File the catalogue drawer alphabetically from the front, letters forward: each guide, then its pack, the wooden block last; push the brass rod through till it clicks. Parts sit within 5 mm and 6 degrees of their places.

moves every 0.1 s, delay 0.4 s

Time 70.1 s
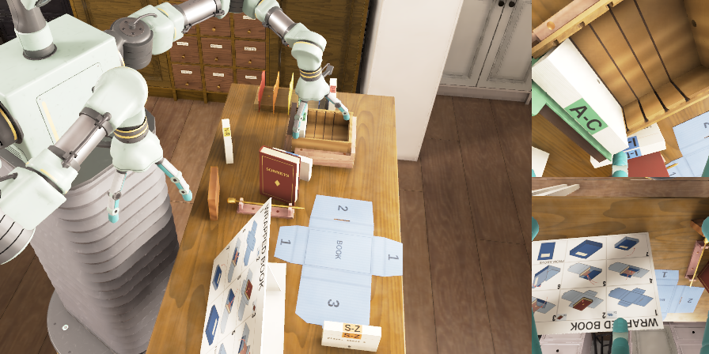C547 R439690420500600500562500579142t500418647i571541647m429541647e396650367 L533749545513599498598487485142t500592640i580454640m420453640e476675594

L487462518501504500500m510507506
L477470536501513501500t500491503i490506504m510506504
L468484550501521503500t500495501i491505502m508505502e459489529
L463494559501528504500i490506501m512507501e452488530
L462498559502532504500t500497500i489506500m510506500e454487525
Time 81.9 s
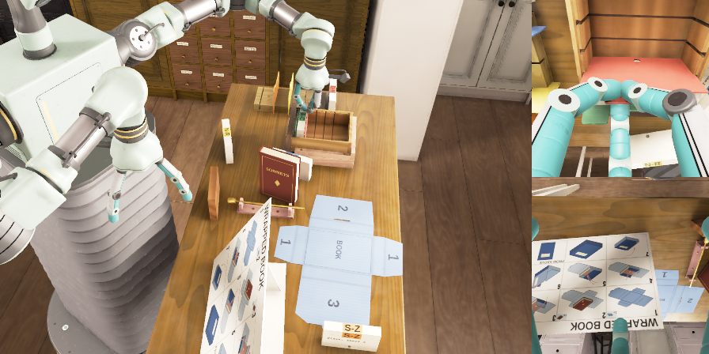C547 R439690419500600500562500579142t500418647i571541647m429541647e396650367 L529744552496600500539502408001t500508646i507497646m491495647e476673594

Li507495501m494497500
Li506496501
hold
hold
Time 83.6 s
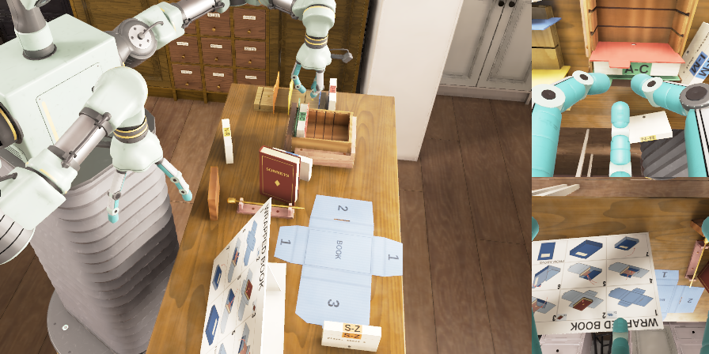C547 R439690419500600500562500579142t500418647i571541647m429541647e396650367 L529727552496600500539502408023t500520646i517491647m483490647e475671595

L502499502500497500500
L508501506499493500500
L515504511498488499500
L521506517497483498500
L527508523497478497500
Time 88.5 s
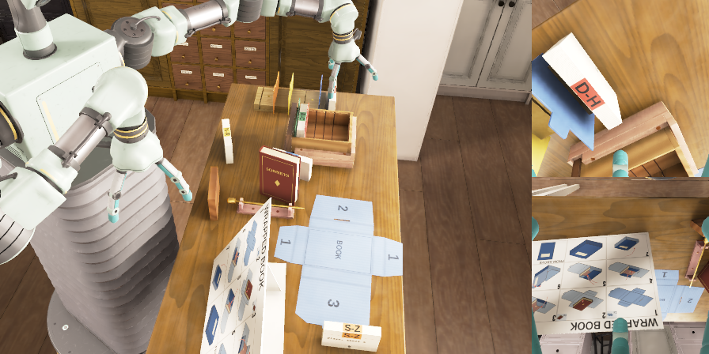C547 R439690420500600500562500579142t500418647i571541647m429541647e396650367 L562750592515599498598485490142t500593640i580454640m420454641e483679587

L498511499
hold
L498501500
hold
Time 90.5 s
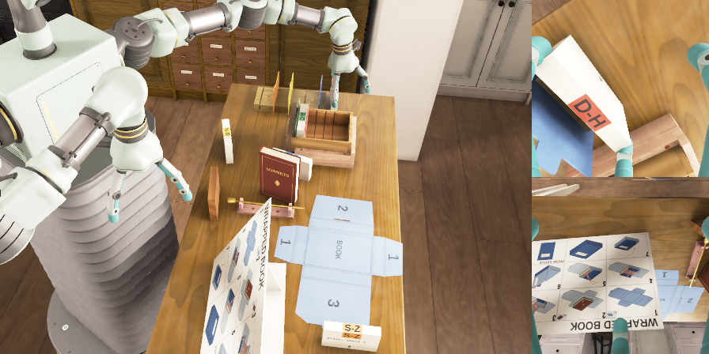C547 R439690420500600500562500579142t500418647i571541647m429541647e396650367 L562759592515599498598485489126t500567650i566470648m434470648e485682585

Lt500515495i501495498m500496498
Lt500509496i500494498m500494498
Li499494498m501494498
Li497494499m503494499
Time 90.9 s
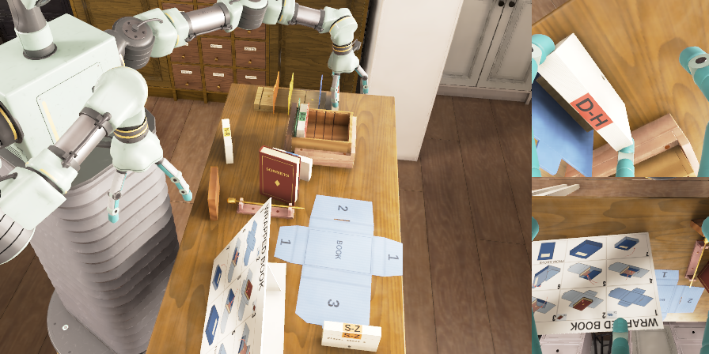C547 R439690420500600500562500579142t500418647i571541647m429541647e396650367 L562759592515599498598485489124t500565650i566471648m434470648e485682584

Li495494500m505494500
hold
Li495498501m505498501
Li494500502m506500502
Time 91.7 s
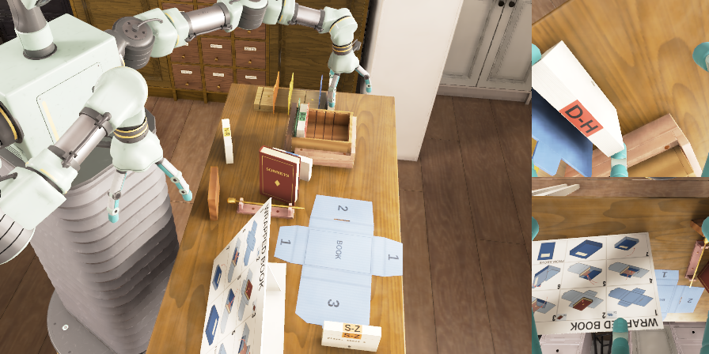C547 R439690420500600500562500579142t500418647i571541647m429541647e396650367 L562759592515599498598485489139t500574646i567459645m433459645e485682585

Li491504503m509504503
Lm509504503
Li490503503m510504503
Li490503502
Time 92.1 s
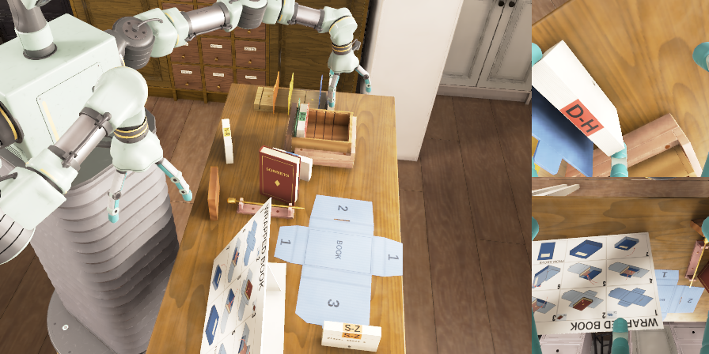C547 R439690420500600500562500579142t500418647i571541647m429541647e396650367 L562759592515599498598485489137t500574646i567460646m433460646e485682585

hold
L498497499i489503502m511503502
L498491499
L498482499i489503502m512502502
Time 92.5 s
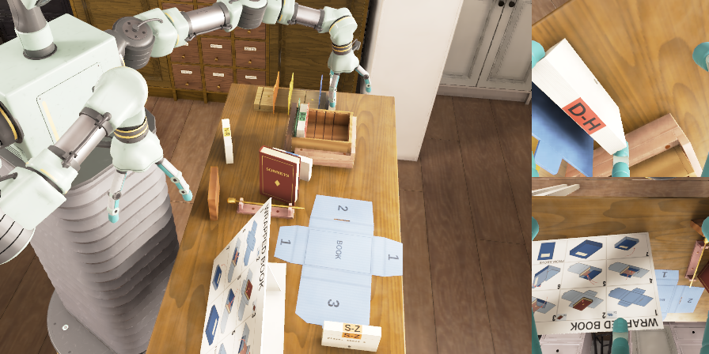C547 R439690420500600500562500579142t500418647i571541647m429541647e396650367 L562759592515599498598485489136t500574646i567462646m433463646e485682585

L497469499i488502503
L497458496500501500500m513501503
L495448490i487502503
L493444482
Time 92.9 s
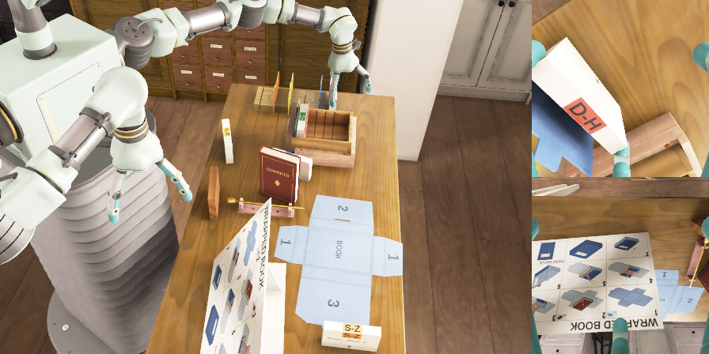C547 R439690420500600500562500579142t500418647i571541647m429541647e396650367 L562757592515599498598485489135t500574646i567463646m434464646e484681586

L488448470500501500500i486502503m514502503
L485457459i485502503
L482470450500501501500
L481481444500501501500m515502503
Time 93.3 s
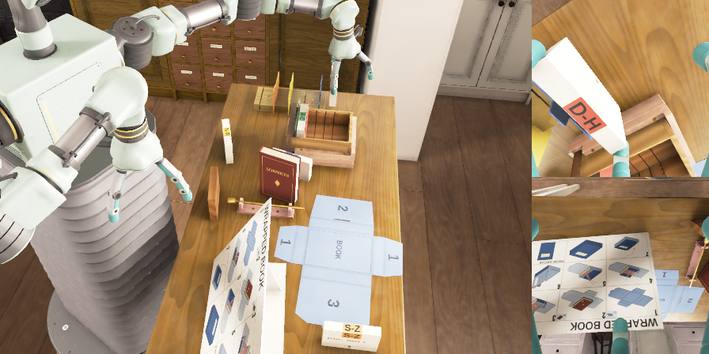C547 R439690420500600500562500579142t500418647i571541647m429541647e396650367 L561741589515599498598485488135t500574646i567463646m434463646e481676589

L480491441i484502503
L479496440500501500500
L479500442i483502503m516502502
L481502446500502500500
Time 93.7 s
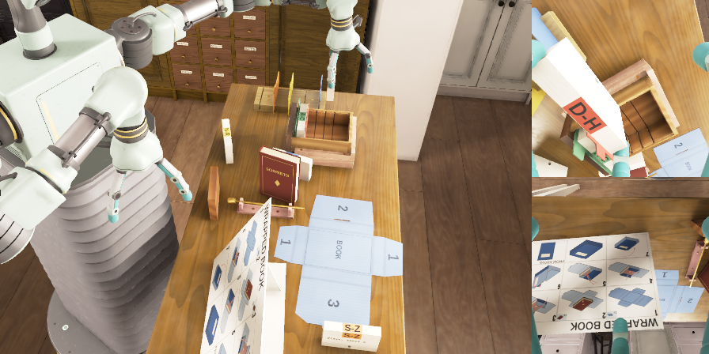C547 R439690419500600500562500579142t500418647i571541647m429541647e396650367 L556729573515599498598485487135t500574646i567463646m434463646e478674592

L484505456
L488507468i482502503m517502503
L492505482499500501500
L495502491
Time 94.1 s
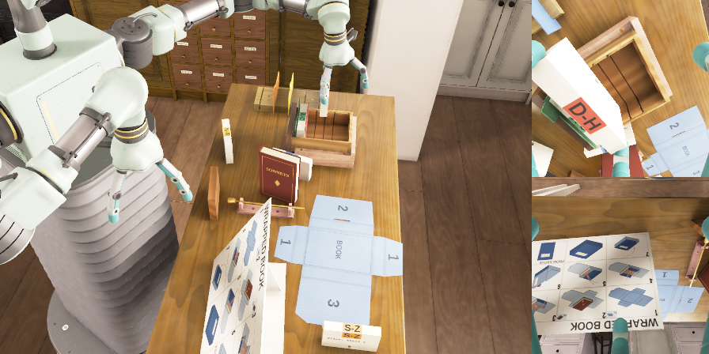C547 R439690419500600500562500579142t500418647i571541647m429541647e396650367 L549729552515599499598485486135t500574646i566463646m434463646e480674591

Li481503503m518502503
hold
Lm519502503
Li480503503
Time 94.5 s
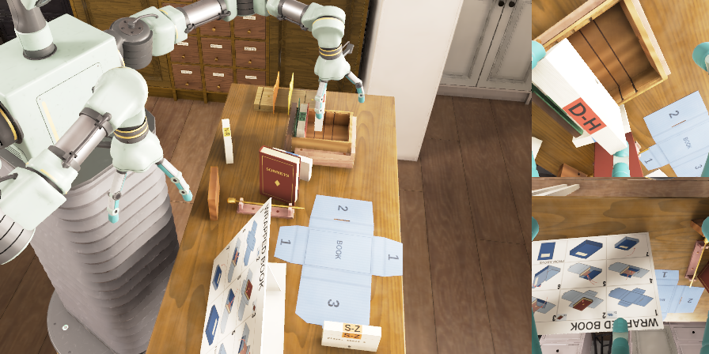C547 R439690419500600500562500579142t500418647i571541647m429541647e396650367 L546731543514599498598485485135t500574646i566462646m434463646e482675589

hold
L499498500i480504503m520502504
L500498501
Li479504503m521502504
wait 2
L494501500m522504503
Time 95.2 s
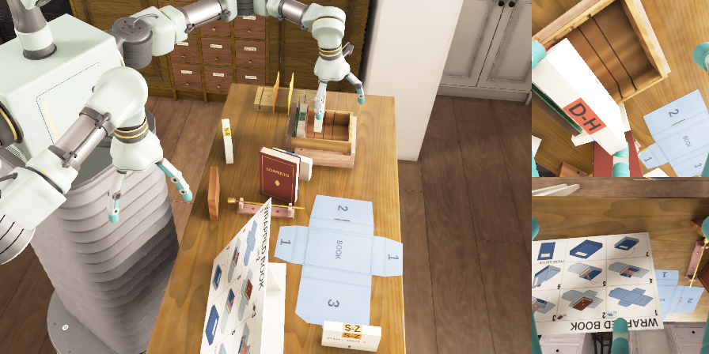C547 R439690420500600500562500579142t500418647i571541647m429541647e396650367 L546731543514599498598486485135t500574646i566463646m434462646e482675588

L490503501i478504503
L487505502500499500500m523504503
L487506502
L489508501
L492509501i477504503m523504503
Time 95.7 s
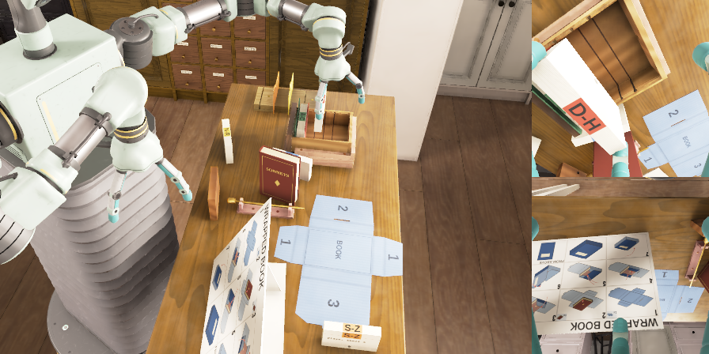C547 R439690419500600500562500579142t500418647i571541647m429541647e396650367 L546732543514599498598485485135t500574646i566463646m434462646e481675589

L495510500m524504503
L497512500
L498515500i476504503m524505503
L498518500m525505503
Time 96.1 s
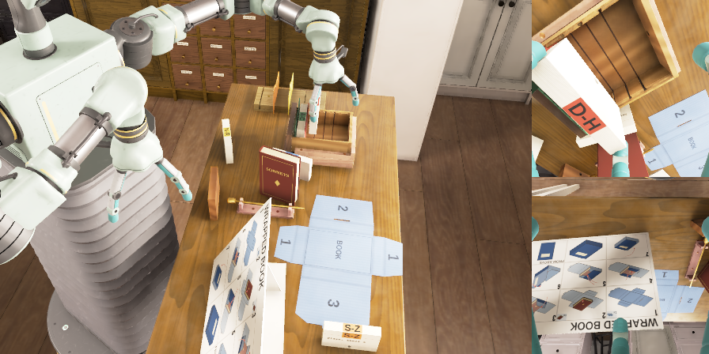C547 R439690420500600500562500579142t500418647i571541647m429541647e396650367 L542735544515599498598485486135t500574646i566463646m434462646e479675591

L496520500
L495519500500499500500
L495517500i475504503
L497513500m526505503
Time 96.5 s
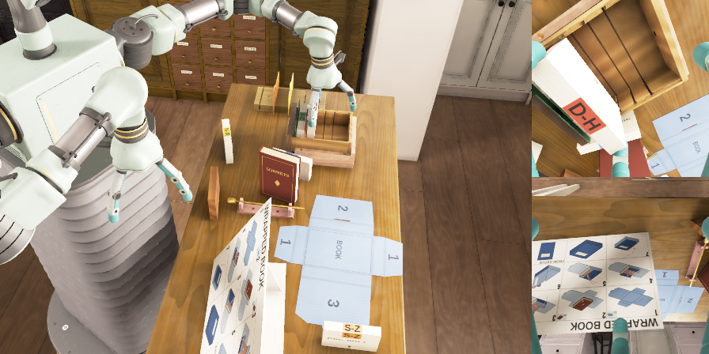C547 R439690419500600500562500579142t500418647i571541647m429541647e396650367 L541741544514599498598486486134t500574646i566463646m434462646e479675591

L498507500
Li474505504
hold
Lm527505503
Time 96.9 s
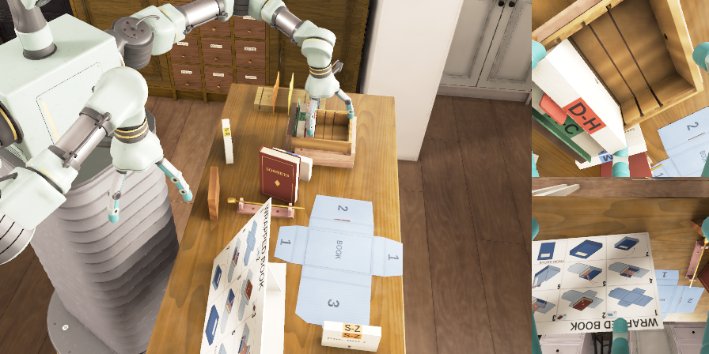C547 R439690420500600500562500579142t500418647i571541647m429541647e396650367 L540748544514599498598486487134t500574646i566463646m434462646e479676591

Li473505503
Lt500505500i477502505m523502505
Lt500512498i485497505m514497505
Lt500513495i493493502m506493502
Lt500512494i496492500m504492500
Li498494499m502494499
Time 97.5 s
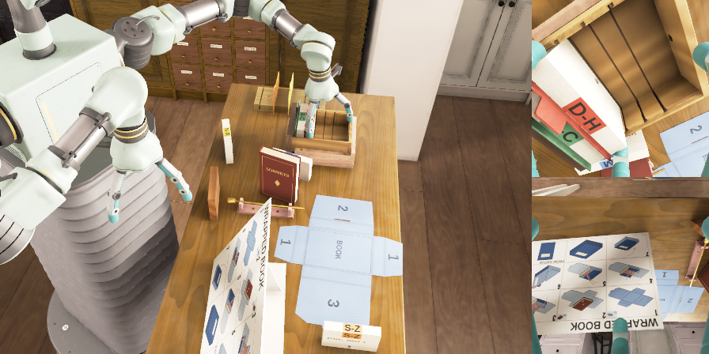C547 R439690419500600500562500579142t500418647i571541647m429541647e396650367 L540749544514599498598486487136t500576646i566462646m434463646e479677591

Lt500505498i500495498m500495498
Lt500502500i502495498m499495498
Li503495497m497495497
Li505495497m495496497
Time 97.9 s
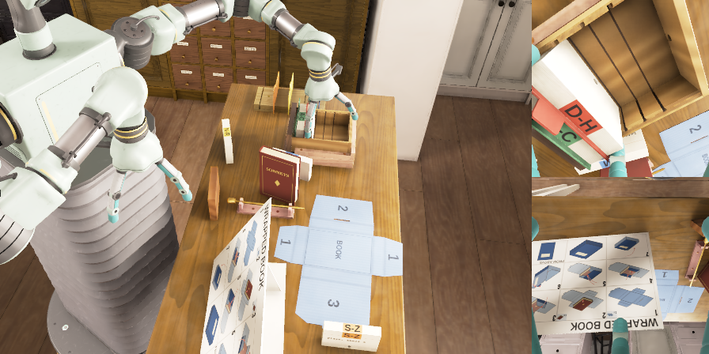C547 R439690419500600500562500579142t500418647i571541647m429541647e396650367 L540749544514599498598486486142t500591641i568455646m432455646e479677591

Lt500499500i506495497m494497497
Li506496497m493498497
Li505498497m494499497
Li505504498m494503498
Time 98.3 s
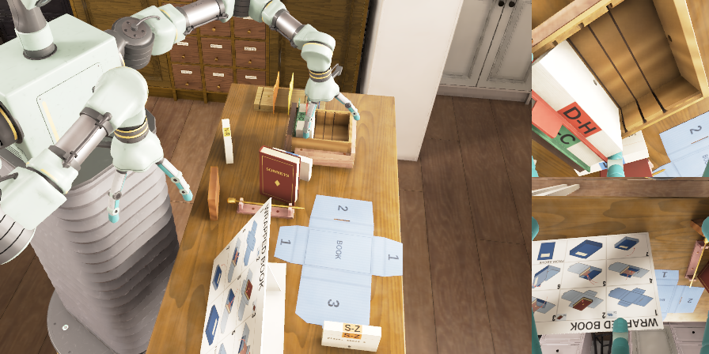C547 R439690420500600500562500579142t500418647i571541647m429541647e396650367 L540749544514599498598486486142t500593641i571452644m429451643e479677591

Li504505499m496504499
Lm498504500
Li501502500
hold
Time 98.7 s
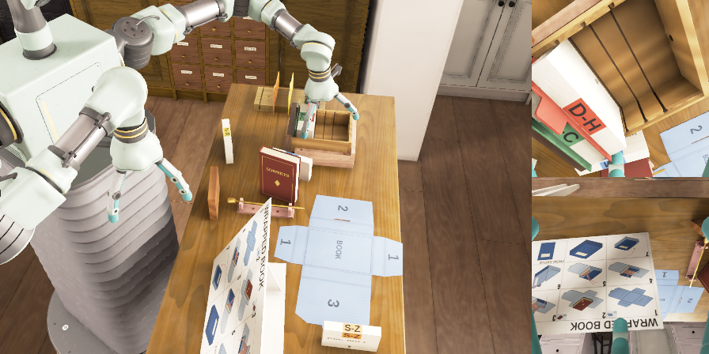C547 R439690420500600500562500579142t500418647i571541647m429541647e396650367 L540749544514599498598486487142t500592640i578449640m422450640e479676591

hold
L498490500
L498482502500501500500
L499470509500502500500
L500463517500505501500t500496503i497502503m503502503
L501465531501514502500t500488506i490506506m510506506
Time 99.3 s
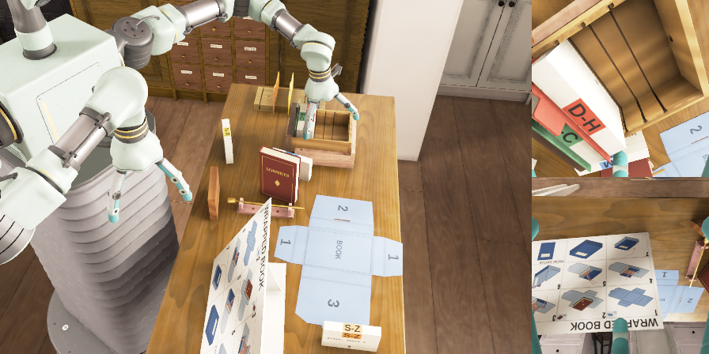C547 R439690420500600500562500579142t500418647i571541647m429541647e396650367 L540749544514599498598486487142t500592640i580454640m420454640e479676591

L501471542501523503500i489506506m511506506
L501483547502529503500t500491503i489506504m511506504
L502491546502532503500t500495501i492505502m508505502
L502496544503533503500i488507501m512507501
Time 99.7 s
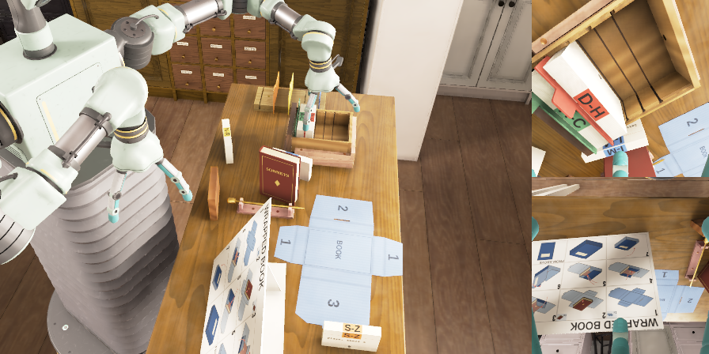C547 R439690419500600500562500579142t500418647i571541647m429541647e396650367 L541739548514599497597486482142t500590642i579455641m421455641e476674594

L502498542503533503500t500497500i490506500m511506500
L501499542503533503500t500493500i490505500m510505500
L501500543504533503500t500490500i491505500m509505500
L501505546504532502500t500490500i490506500m510506500
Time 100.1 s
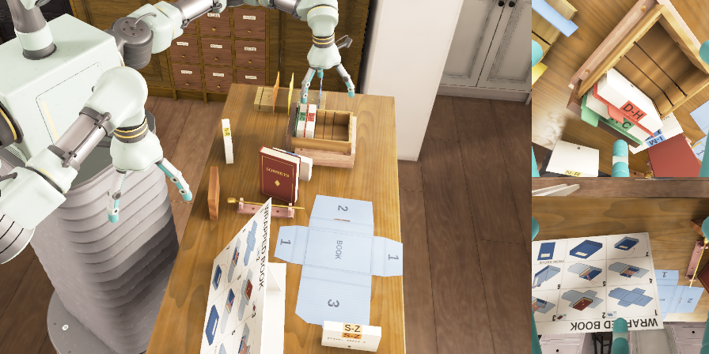C547 R439690420500600500562500579142t500418647i571541647m429541647e396650367 L541734564508600496586491450137t500578647i566462647m434462647e472671597

L501512546504530501500t500491500i490506500m510506500
L500520538503522501500t500491500i490506500m510506500
L500523525502514500500t500491500i490506500m510506500
L500517512t500491500i490506500m510506500
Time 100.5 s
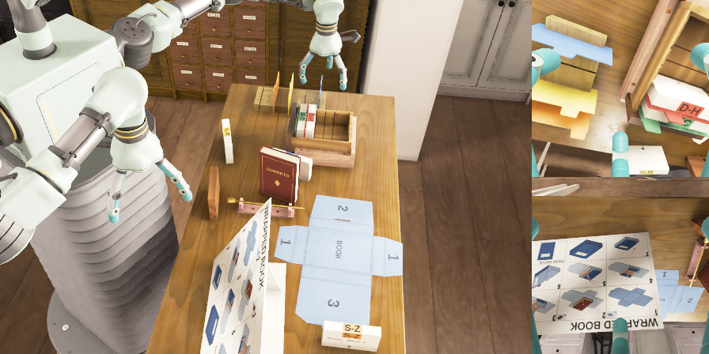C547 R439690419500600500562500579142t500418647i571541647m429541647e396650367 L542734580503600497559496419111t500569647i553469647m447469647e472671598

L499507504t500491500i490506500m510506500
Lt500491500i489506500m511506500
Lt500490500i489506500m511506500
Lt500488500i489506500m511506500
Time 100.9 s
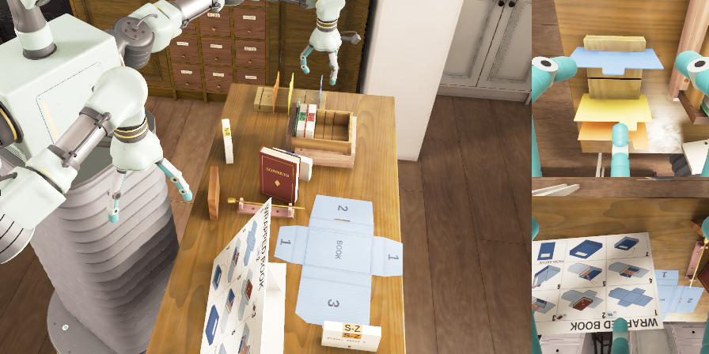C547 R439690420500600500562500579142t500418647i571541647m429541647e396650367 L543741592501600499537499407085t500557647i541477647m460477647e472672597

Lt500488500i495503500m505503500
Lt500488500i495503500m505503500
Lt500487500i496502500
Lt500494499i498501499m502501499
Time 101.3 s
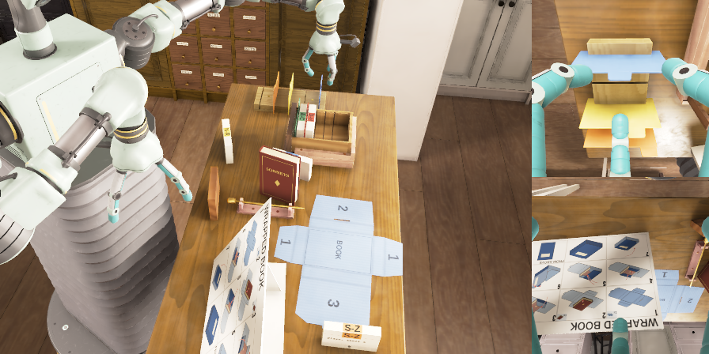C547 R439690419500600500562500579142t500418647i571541647m429541647e396650367 L543743593501600500536499407057t500545647i528484647m472484647e472672597

Lt500496498i492505497m508505497
Lt500496500i499501500m501501500
Lt500496499i495503498m504503498
Lt500490497i490506495m510506495
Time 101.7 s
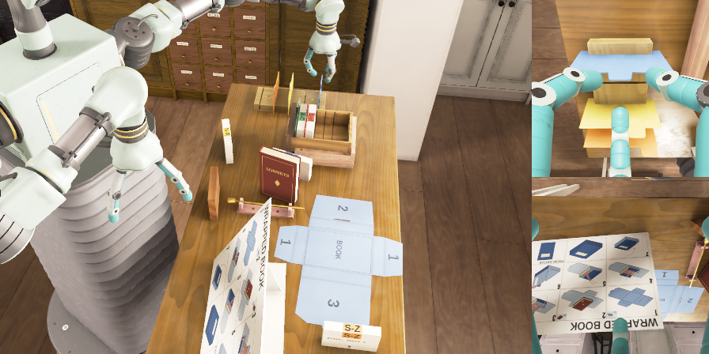C547 R439690420500600500562500579142t500418647i571541647m429541647e396650367 L543743593501600500536499407037t500529647i522487647m478487647e472672597

Lt500499501i502498501m498499501
Lt500500501i500500501m500500501
Lt500503502i508496503m493496503
hold
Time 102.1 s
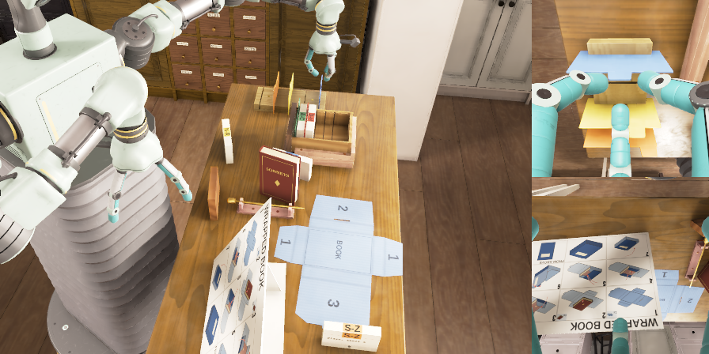C547 R439690420500600500562500579142t500418647i571541647m429541647e396650367 L543743593501600500536499407027t500525646i517490645m483490645e472672597

Li504498501
hold
hold
hold
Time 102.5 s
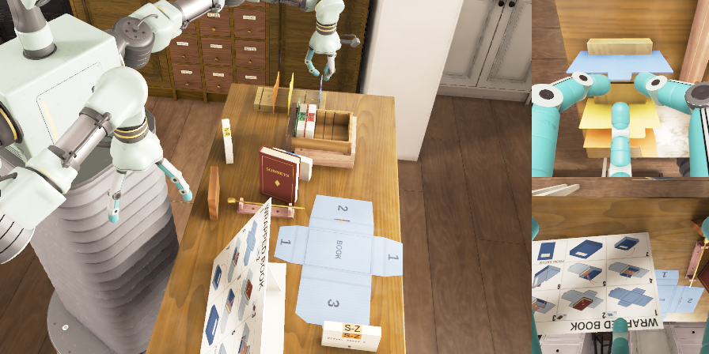C547 R439690420500600500562500579142t500418647i571541647m429541647e396650367 L543743593501600500536499407027t500523646i518490646m482490646e472672597

hold
L498499499
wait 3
L499506501500500501500
L499514502
L499519501500499501500
L498519501
L498515500
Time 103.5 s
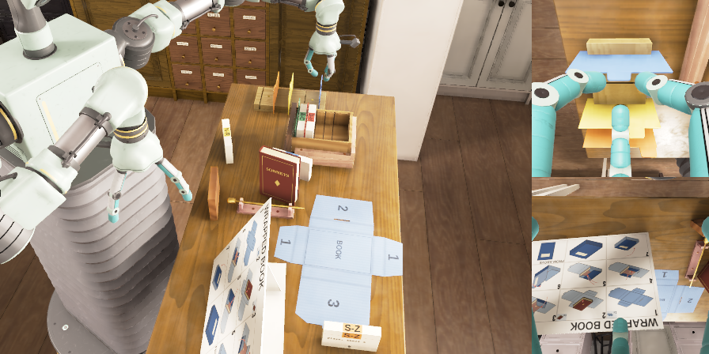C547 R439690420500600500562500579142t500418647i571541647m429541647e396650367 L543743593501600500536499407031t500524646i521489646m480489646e472672597

L498511500
L498505500
hold
hold
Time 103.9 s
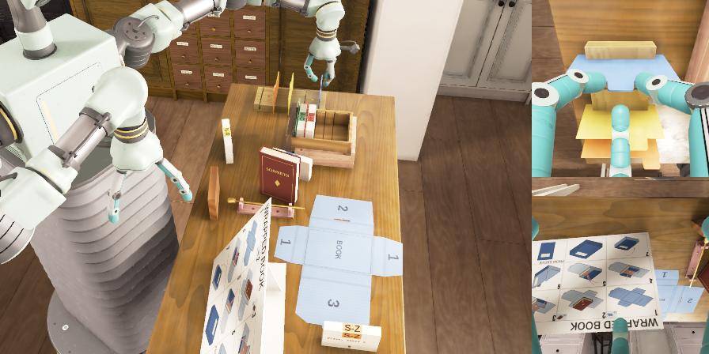C547 R439690420500600500562500579142t500418647i571541647m429541647e396650367 L543750593500600500537500407031t500524646i521489646m480489646e474674596

Lt500496500i497501500m503502500
Lt500495500i496502500
Lt500495500m504502500
Lt500495500i496502500m504502500
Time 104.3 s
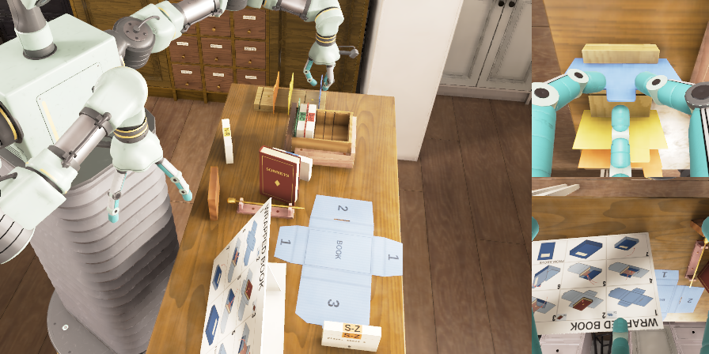C547 R439690420500600500562500579142t500418647i571541647m429541647e396650367 L543752593500600500537500407031t500524646i521489646m480489646e474674596

Lt500495500i496502500m504502500
Lt500495500i496502500m504502500
Lt500495500i496502500m504502500
Lt500495500i496502500m504502500
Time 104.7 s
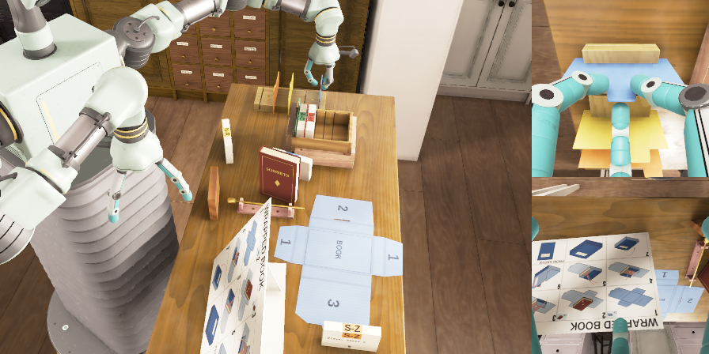C547 R439690420500600500562500579142t500418647i571541647m429541647e396650367 L543752593500600500537500407021t500518646i517490646m484491646e474674596

Lt500495500i496502500m504502500
Lt500495500i496503500m504502500
Lt500495500i496503500m504503500
Lt500501500i496503500m500501500
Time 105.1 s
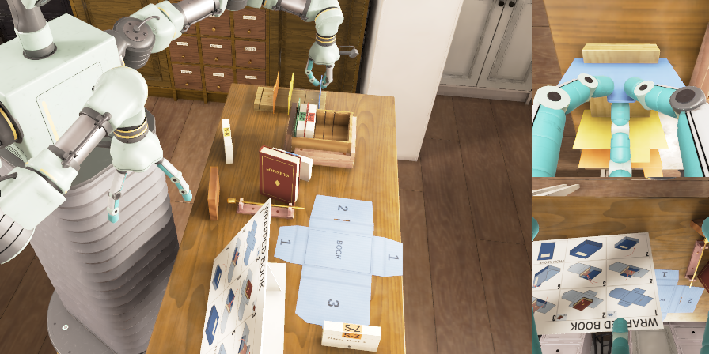C547 R439690420500600500562500579142t500418647i571541647m429541647e396650367 L543752593500600500537500407010t500511647i512493647m488493646e474674596

Li495503500m499500499
Lt500496498i497502498m504503498
Lt500490496i492504494m511506494
Lt500486494i487507491m516509491
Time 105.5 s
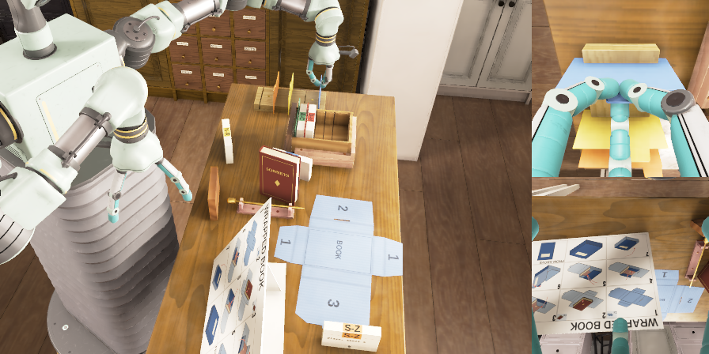C547 R439690419500600500562500579142t500418647i571541647m429541647e396650367 L543752593500600500537500407003t500508647i508496647m490494648e474674596

Lt500487493i486508490m516510490
hold
hold
L499490500
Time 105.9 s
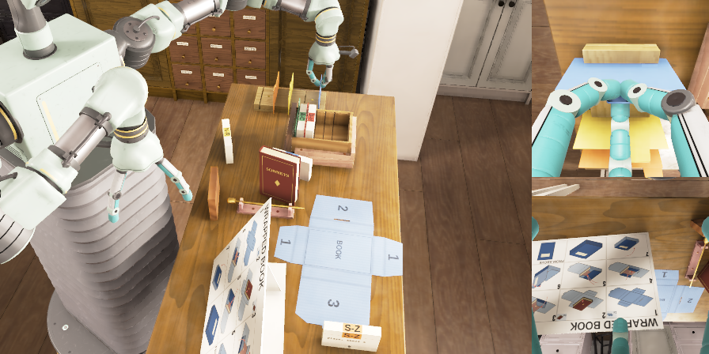C547 R439690420500600500562500579142t500418647i571541647m429541647e396650367 L543752593500600500537500407000t500506646i506496646m491494646e474674596

L499480500
L499464499
L498452497
L497443490
L496440482
L495446468
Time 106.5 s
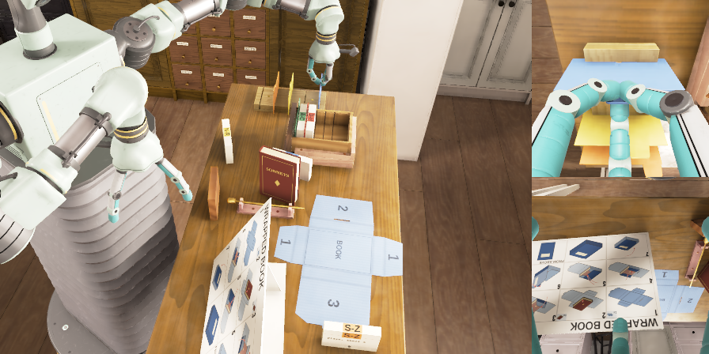C547 R439690420500600500562500579142t500418647i571541647m429541647e396650367 L543748593500600500537500407000t500506646i506496646m492494646e473673597

L494455456
L493470445500501501500
L493482439
L492493436
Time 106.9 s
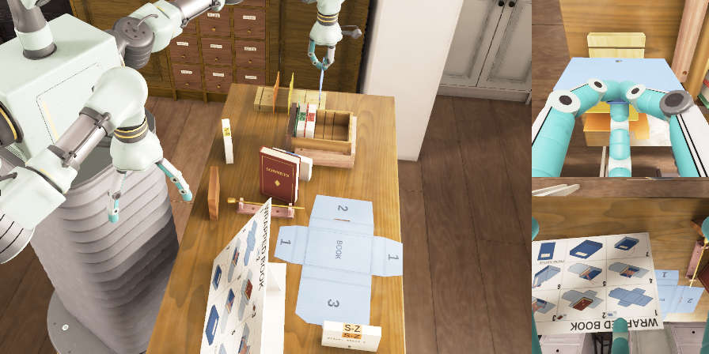C547 R438690420500600500562500579142t500418647i571541647m429541647e396650367 L542729589500600500537500407000t500506646i506496646m492494646e472670598

L492500435
L492509439
Re501500501 L492516445e518509482
L494521461
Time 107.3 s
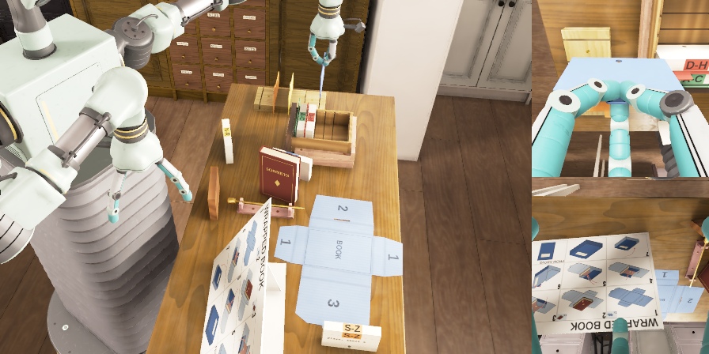C547 R439690419500600500562500579142t500418647i571541647m429541647e396650367 L541719570500600500536500407000t500506646i506496646m492494646e476672594

L496520476
L497514490
hold
hold
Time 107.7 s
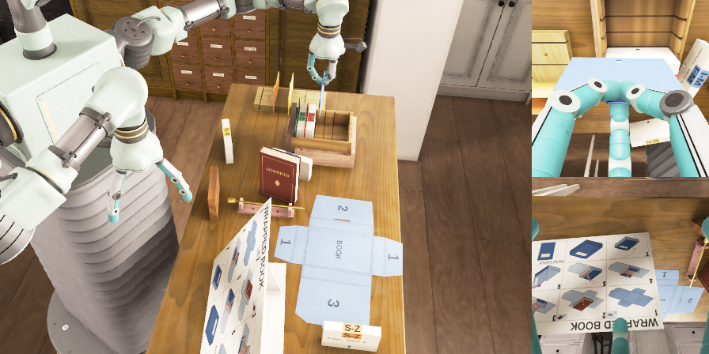C547 R439690419500600500562500579142t500418647i571541647m429541647e396650367 L538723549499600500536501407000t500506646i506496646m492494646e482675588

L498499500
hold
hold
L496500500500499501500
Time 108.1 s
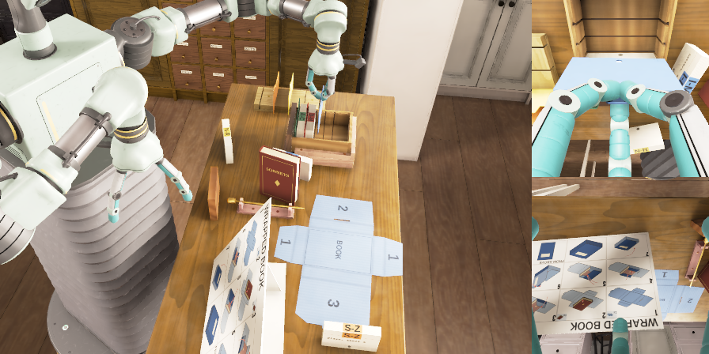C547 R439690420500600500562500579142t500418647i571541647m429541647e396650367 L538728545499600500536500407000t500506646i506496646m492494646e482676588

L493503501499498501500
L491505501499498502500
L491506501499498501500
L494503500499499501500
L496501500
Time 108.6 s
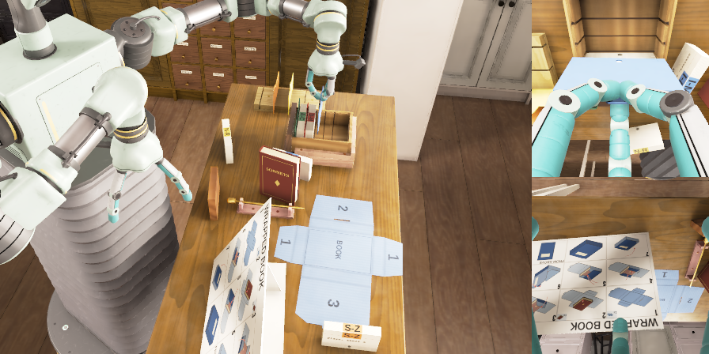C547 R439690419500600500562500579142t500418647i571541647m429541647e396650367 L537729545498600500537500407000t500506646i506496646m492494646e482676588

hold
hold
hold
L499502500
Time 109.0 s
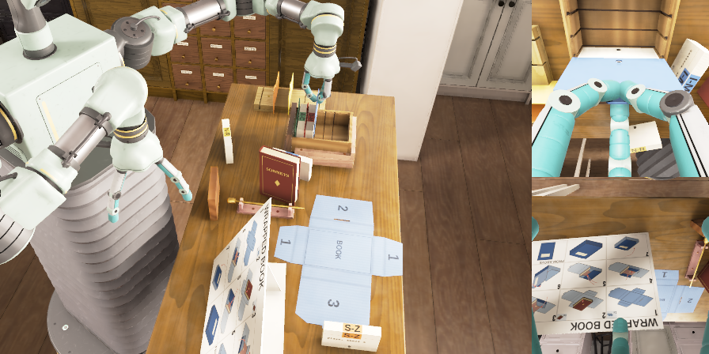C547 R439690420500600500562500579142t500418647i571541647m429541647e396650367 L535731545497600498539500408000t500506646i506496646m492494646e481675589

L499505500
L499507500
L499508500
L499511500
L498515500
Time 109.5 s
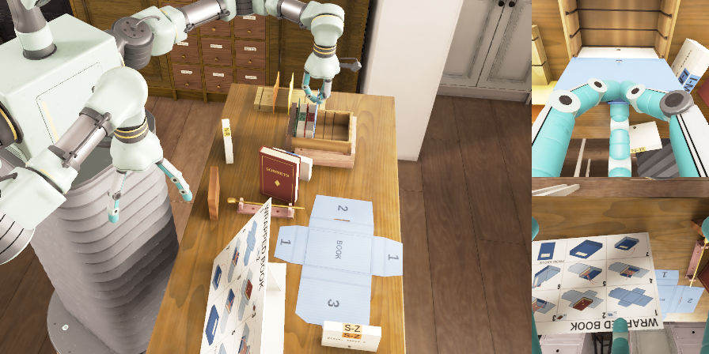C547 R439690420500600500562500579142t500418647i571541647m429541647e396650367 L535732545497600498539500408000t500506646i506496646m492494646e481676589

L498519500
L498520500
L499518500
L499514500
